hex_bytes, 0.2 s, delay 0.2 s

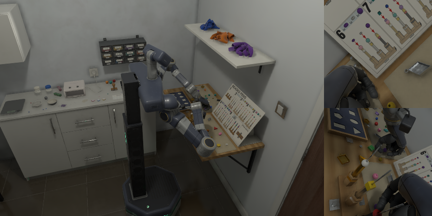R 257 1105 1418, 0 100 0, 40 0 92, 3, tips 17 34 106, 19 58 108, 7 45 63, -10 42 56, -22 41 51. L 341 1172 1653, 0 100 0, -99 0 -10, 13, tips 18 -27 106, 18 -66 108, 6 -43 74, -10 -40 66, -22 -39 60. Base. Camera 2062, 0 57 82, 100 0 0

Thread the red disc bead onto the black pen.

800800800800800800F0D7FA7CC80E7FE83B80D800800800800800800800800800800800800800800800DD9800800800800800800800800800800800800800800800800800800
